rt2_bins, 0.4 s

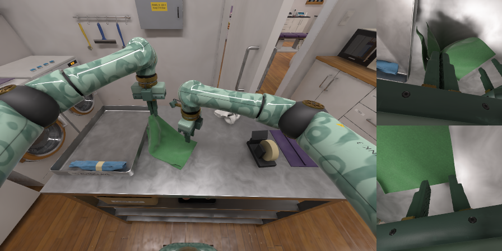R 510 -7 62, 1 1 -100, 90 -44 0, 30. L 563 140 150, -10 0 -100, 0 -100 0, 3. Base. Head 0 45. Camera 163 0 477, 71 0 -71, 0 -100 0

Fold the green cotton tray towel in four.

0 135 118 119 128 130 150 186 128 128 128 128 128 128 244 128 128 128 128 128
